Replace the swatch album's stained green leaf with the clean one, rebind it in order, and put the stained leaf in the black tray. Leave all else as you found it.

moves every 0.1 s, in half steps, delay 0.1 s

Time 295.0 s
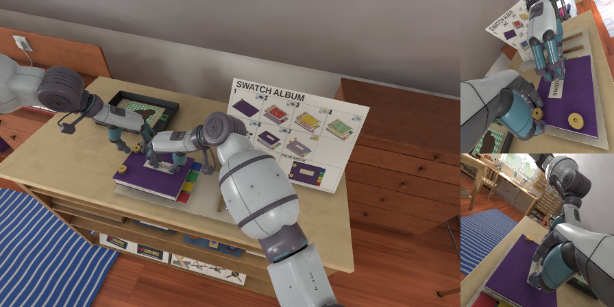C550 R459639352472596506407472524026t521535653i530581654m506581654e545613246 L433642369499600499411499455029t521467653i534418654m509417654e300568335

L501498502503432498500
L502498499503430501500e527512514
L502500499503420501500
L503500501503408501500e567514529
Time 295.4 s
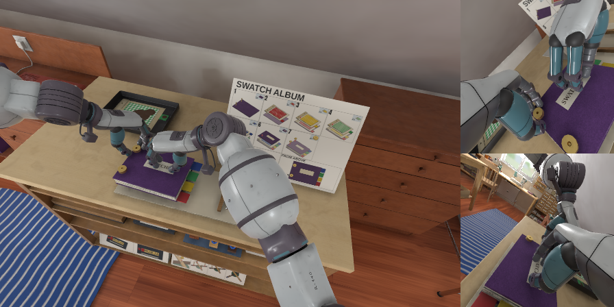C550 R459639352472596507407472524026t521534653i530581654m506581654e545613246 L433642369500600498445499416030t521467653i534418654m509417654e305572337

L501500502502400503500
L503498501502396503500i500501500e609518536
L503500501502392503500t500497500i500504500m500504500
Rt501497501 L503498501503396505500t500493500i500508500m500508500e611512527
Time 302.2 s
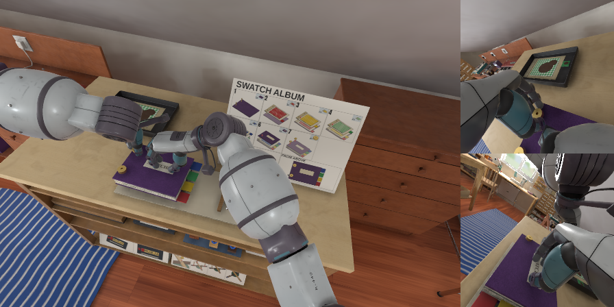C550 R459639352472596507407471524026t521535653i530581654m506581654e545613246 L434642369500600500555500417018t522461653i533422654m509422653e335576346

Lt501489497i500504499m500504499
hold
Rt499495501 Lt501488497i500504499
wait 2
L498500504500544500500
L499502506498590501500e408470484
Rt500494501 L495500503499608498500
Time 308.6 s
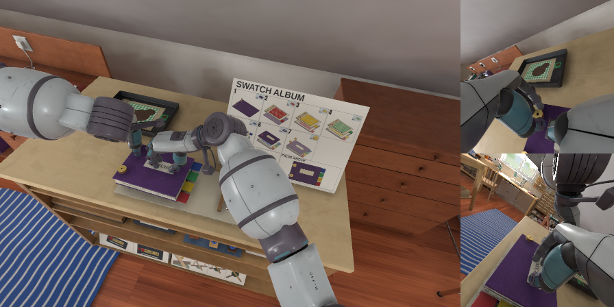C550 R459639352472596506407471524026t521535653i530581654m506581654e545613246 L433642370499600500524500403016t521462653i533425655m509426654e323572344

L498502501499606498500t500488497
L498502501498600497500i499506498e405484465
L498502501498592497500
L498502501498580497500e447480476
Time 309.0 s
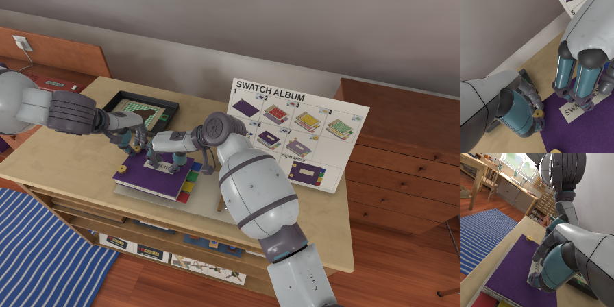C550 R459639352472596507407472524026t521535653i530581654m506581654e545613246 L433642370498600500449499414016t522461653i533425654m509426654e305568338

L498502501498572497500e466472483
L498502501498568497500
L498502501496564498500
Rt500496501 L499502503496560498500e497492499
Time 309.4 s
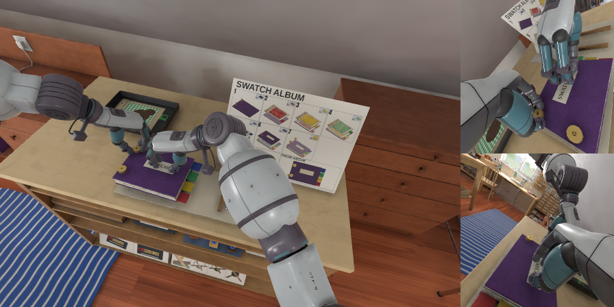C550 R459639352472596507407471524026t521535653i530581654m506581654e545613246 L433642370499600501412499453015t521460653i533424655m509425654e300564336

L501502502497558499500
L501502502497558499500
L501502502497562499500e516548507
L501502502497564499500
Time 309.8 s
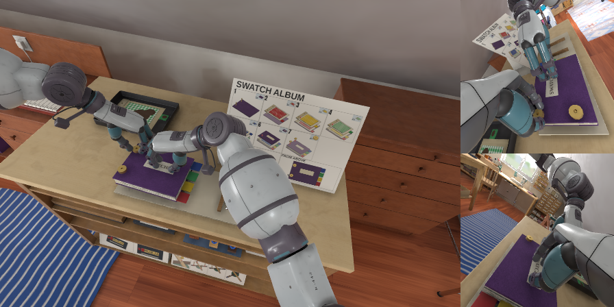C550 R459639352472596507407472524026t521535653i530581654m506581654e545613246 L433642370499600501400499496015t521460653i533424655m509425654e303568337

L500502500497566499500
L502502499498576501500
L503502501498584501500e574520527
L503502501498594501500
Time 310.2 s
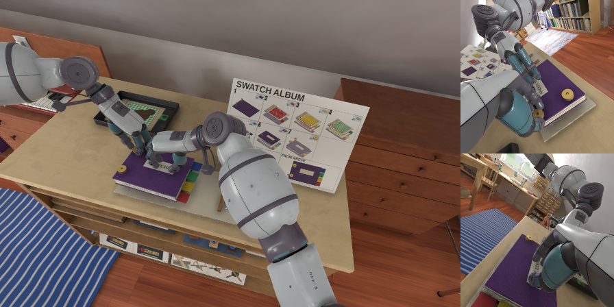C550 R459639352472596506407472524026t522535653i530581654m506581654e545613246 L433642370500600501412500548015t521460653i533425655m509425654e313575341

L503500501499602503500e604508531
L503500501498606504500e615498530
Rt499495500 L503500501499608506500
L503500501500580504500t500495499i500503499m500502499e588490516
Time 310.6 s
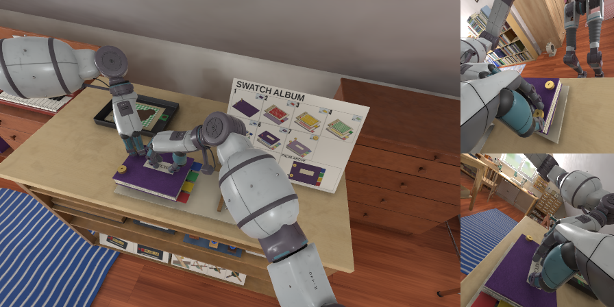C550 R459639352472596506407472524026t522535653i530581654m506581654e545613246 L433642370502600500471501596015t521460653i533425655m509425654e336576346

L500500500500534504500t500501500i500499500m500499500
L500500500500478504500
L500502500501428502500m500499500e437506490
L498502501500400500500t500500499i500499500m500499500
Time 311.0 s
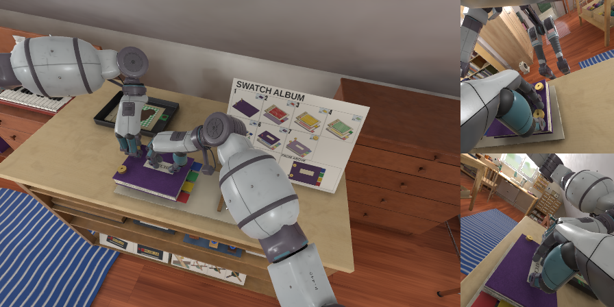C550 R459640352472596506407471524026t521535653i530581654m506581654e545613246 L434642370500600500480500598019t521462653i534423655m509424654e334576346

L498500501500390500500t500501500i500499500m500498500e386498472
L497500499501394497500t501505500i500494500m500494500
L499500498501402497500t501505500i500493500m500493500e403484469
Rt500496501 L500500500500410496500t501503500i500495500m500495500
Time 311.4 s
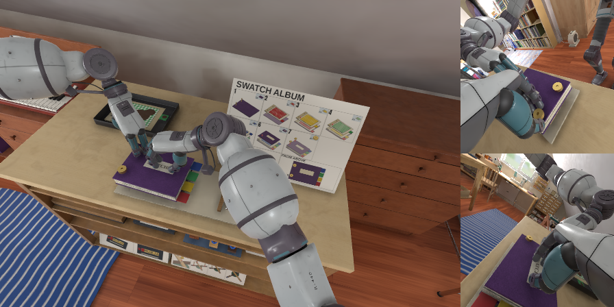C550 R459639352472596506407471524026t521534653i530581654m506581654e545613246 L433642370498600500417498555025t521465653i534420655m509420654e313574341

L501500502501422494500i500498500e439474477
L500502500501432497500e451460481
Rt500497502 L499500498501436497500
L500500500501438497500e474464488
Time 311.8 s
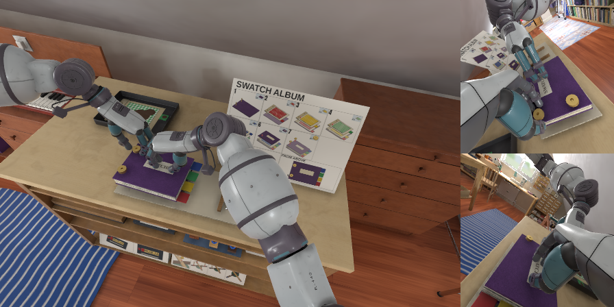C550 R459639352472596506407471524026t521535653i530581654m506581654e545613246 L433642370499600499400499496030t521467653i534417655m509416654e303567337

L499502498502440499500e483484492
L500500500502442499500e486512492
L502502499502440499500
L501500502502436499500
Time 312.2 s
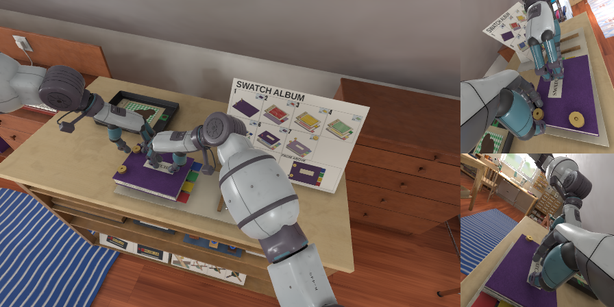C550 R459639352472596506407472524025t521536654i530581654m506581654e545613246 L433642370499600499409499458030t521467653i534417655m509416654e300566335

L502502499503434501500
Rt500496500 L503500501504432500500
L503500501503422501500e540510520
Rt500495500 L503500501503412501500
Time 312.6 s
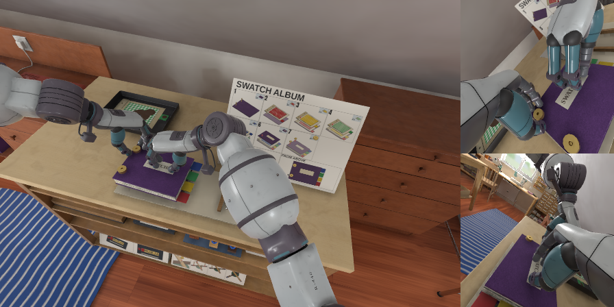C550 R459639352472596506407472524025t521535653i530581654m506581654e545613246 L433642370500600499442499419030t521467653i534417655m509416654e305569338

L503500501503404501500e581514532
L503500501501396502500
L503498501502392503500t500496500i500504500m500503500e613518533
L503500501502392503500t500493500i500507500m500506500e617516529
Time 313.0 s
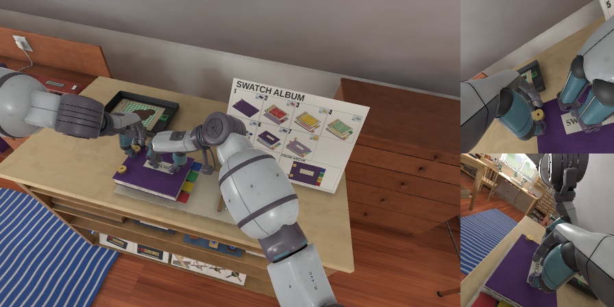C550 R459639352472596506407472524026t521535653i530581654m506581654e545613246 L433642370502600499512498401030t521467653i534417655m509417654e323574344

L504500500503420505500t500490500i500510500m500509500e590504519
L502502499501464506500t501501500i500505500m500504500
Rt499495501 Li500504500m500504500
Lt502495499m500501500
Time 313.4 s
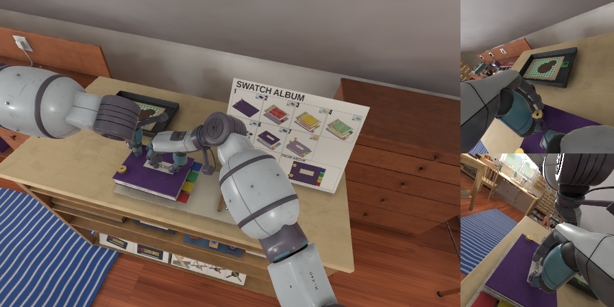C550 R459639352472596506407471524026t522535653i530581654m506581654e545613246 L433642370501600500555500417020t520464654i534425655m509423654e335574346

L501500502t501488498i499503499m500503499
Lt501487497i499504498
Lt501492498i499503498m500501499
L499502503500528500500t501491498i499504499m500502499
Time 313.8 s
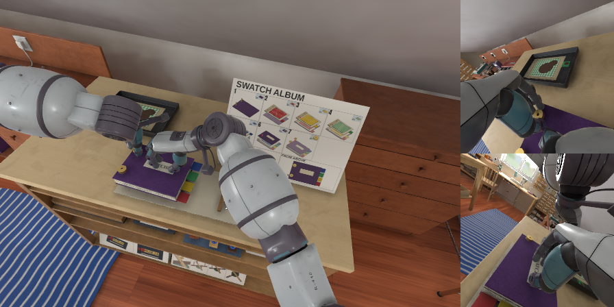C550 R459639352472596506407471524026t521535653i530581654m506581654e545613246 L433642370500600500555500417018t521463653i534425655m509424654e335574346

R500510500 L499502503499572498500t501490498i499505499m500503499e433476487
L498500501499598498500t501489497
L498502501499608498500t502487497i499506498m500504498e389478470
Rt500495502 L498502501499606498500t501486497i499507498m500505498
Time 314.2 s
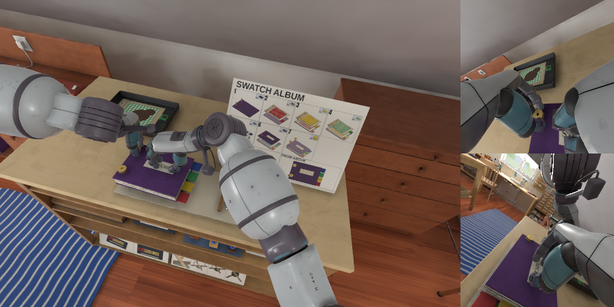C550 R459639352472596507407472524026t521535653i530581654m506581654e545613246 L433642370499600500504500400017t521462653i534425655m509424654e318569343

L498502501499600498500t501487497e408484466
L498502501498592497500
Rt501495501 L498502501498580497500e447480476
L498504501498570497500e467470485
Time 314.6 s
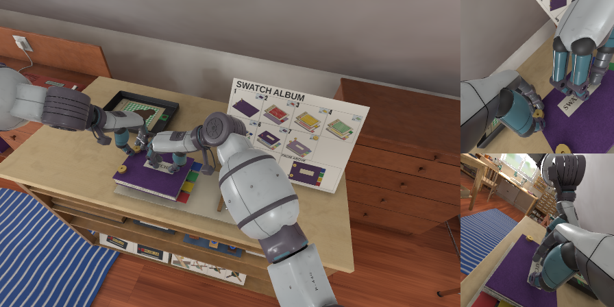C550 R459639352472596507407472524025t521536654i530581654m506581654e545613246 L433642370498600500436499423017t521462653i534425655m509424654e303565337

L500504500496566498500
Rt500494501 L499502503496562498500
L499502503496558498500
R498510501 L498502501497556499500e507500503
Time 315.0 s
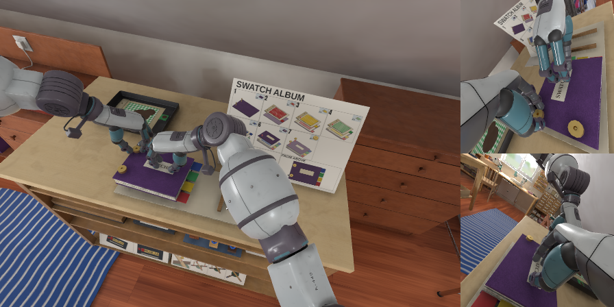C550 R459639352473596507407472524025t521536653i530581654m506581654e545613246 L433642370499600500408499462017t521462653i534425655m509424654e301562336

L501504502497558499500
L503502501499560498500e516546507
Rt500493501 L500502500497562499500
L500502500497564499500
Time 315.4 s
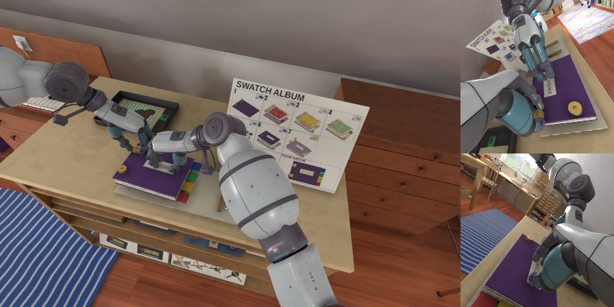C550 R459639352473596507407472524026t521535653i530581654m506581654e545613246 L433642370500600501400500505017t521462653i534425655m509424654e304569337

L503502501498574501500
L501502502498584501500e571524527
L501502502498592501500
L503502501499600503500e602510531
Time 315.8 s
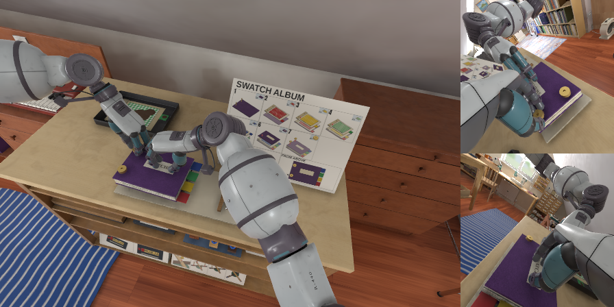C550 R459639352473596507407472524026t521535653i530581654m506581654e545613246 L433642370501600501420500560017t521461653i534425655m509424654e317575342

L503502501498606504500
L503502501499608506500e617494526
L503500501500588504500t501493498i499504499m500503499
L502500499500544504500t500499500i500501500m500501500
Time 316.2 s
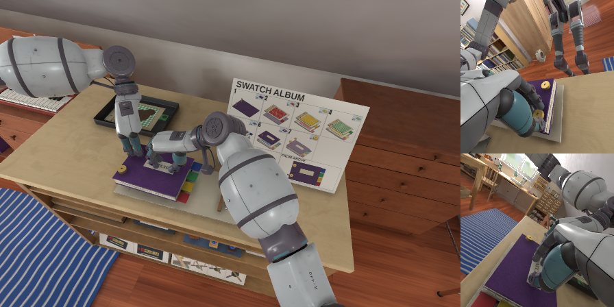C550 R459639352473596506407472524026t522535653i530581654m506581654e545613246 L433642370502600500485500599017t521462653i534425655m509424654e338575347

Rt500493501 L500500500500490504500t499500500i500499500m500499500
L500502500500436504500t499500500e444500490
L498502501501404502500t500500499i500499500m500498500
L498502501500392500500t500501500i500498500m500498500e390496474
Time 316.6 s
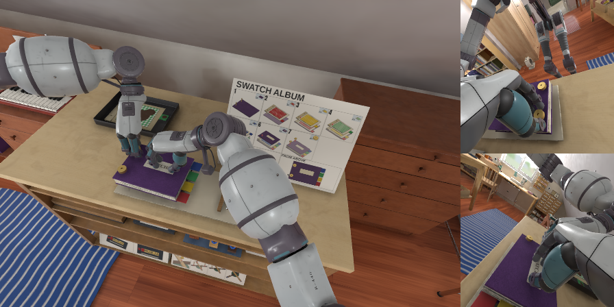C550 R459639352472596506407472524026t522535653i530581654m506581654e545613246 L433642370499600500465499594020t520464654i534424655m509423654e330575345

L498500501501394497500t501504500i500495500m500495500
L500500500501402497500t501506500i500491499m500495500e404486470
Rt500494501 L500502500500408496500t501503499i500493499
L500500500501420494500t500501500i500497500e432476474
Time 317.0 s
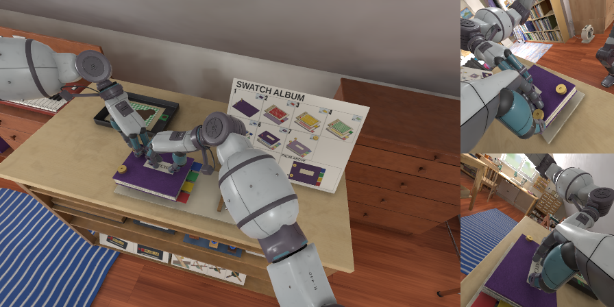C550 R459639352472596507407472524026t522535653i530581654m506581654e545613246 L433642370498600500410498544030t521468653i534418655m509418654e310572340

L500500500502432496500t500499500e447462479
L500500500501438497500e465454486
L498502501501440497500t500499500i500501500
L500500500502440499500
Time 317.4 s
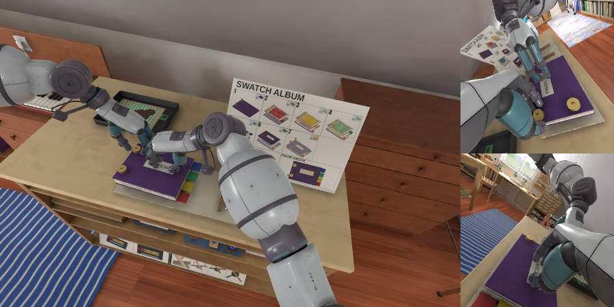C550 R459639352472596507407472524026t521535653i530581654m506581654e545613246 L433642370499600499400499493031t521468653i534416655m509417654e302564337

Rt500494501 L500502500502442499500e486508492
L502502499502444499500e486540492
L500502500502440499500e495544496
L501500502503434501500
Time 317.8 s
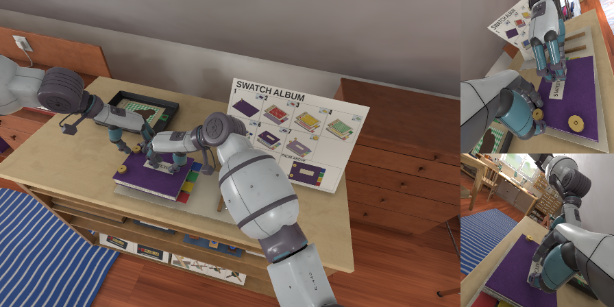C550 R459639352472596507407472524026t521535653i530581654m506581654e545613246 L433642369500600499412499452030t521467653i534417655m509417654e300568335

Rt500495501 L501500502503430501500
L503500501503422501500
L503500501503414501500e555514524
L504500502503406501500
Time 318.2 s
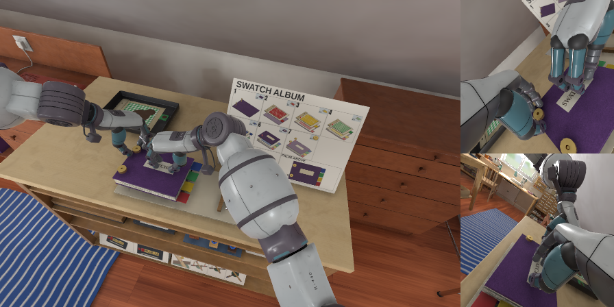C550 R459639352472596506407472524026t521535653i530581654m506581654e545613246 L433642369500600498452499413030t521467653i534417655m509417654e307573338

L502500503504398502500e597516534
L503502501502392503500t500497500i500503500m500503500
L503500501502392503500t500493500i500507500m500506500e615520530
L502500499501410506500t500490500i500506500m500509500e602506524
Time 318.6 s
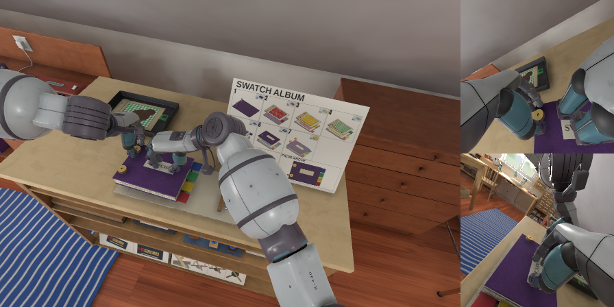C550 R459639352472596506407472524026t521535653i530581654m506581654e545613246 L433642370503600499527498404027t521466653i534418655m509419654e327577344

L503498501501450506500t500495500i500506500m500505500
Rt500495502 Lt500501500i500505500m500505500
Lt502495498i499503499m499501499
Lt502490497i499504498m499503498
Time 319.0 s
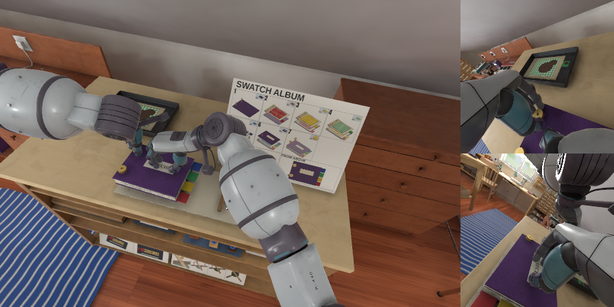C550 R459639352472596506407472524026t522535653i530581654m506581654e545613246 L433642370501600500556500417018t520463654i534424655m509425655e335577346

Lt502488497
Li499505499m500503499
Rt499494501 L499500503500516500500t502488497i499506498
L499502503500558500500m500504498e443476491
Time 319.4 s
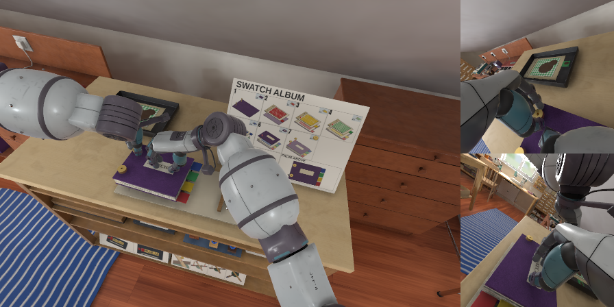C550 R459639352472596506407472524025t522536654i530581654m506581654e545613246 L434642369500600500554500416016t520461653i534424655m509425654e334577346

L499502503499594498500t502487497i499506498m500505498
L499500503499608498500t502485496i499506498e393472472
L498502501499606498500t502484495i499507498m500505498
Rt500494500 L498502501499602498500t501483495i498508498m500506498e401480465
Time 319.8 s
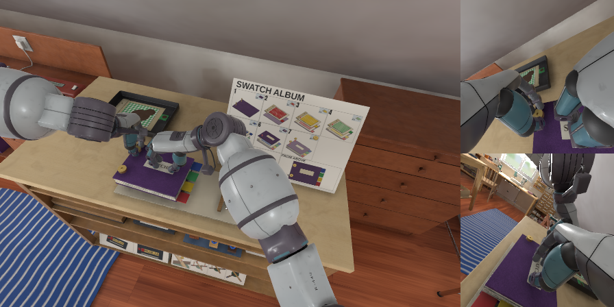C550 R459639352472596507407472524026t521535654i530581654m506581654e545613246 L433642369499600500489500401015t522460653i534425654m509426654e314571341

L499502503498596497500
L501502502498584497500e439482474
Rt500494501 L501502502498574497500e461474482
L501502502498568497500
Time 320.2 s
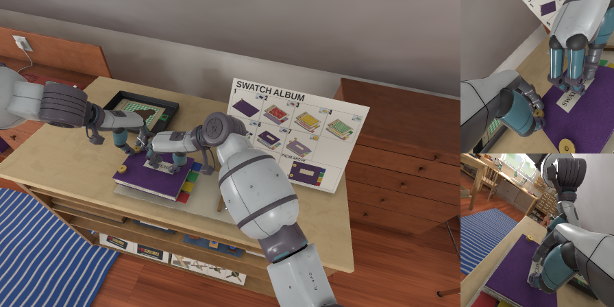C550 R459639352472596507407472524027t521534653i530581654m506581654e545613246 L433642370498600501429499429014t522460653i534424655m509426654e302566336

L501502502498564497500e490482495
L500504500496562498500
L501502502497560499500
L501502502497558499500e510506505
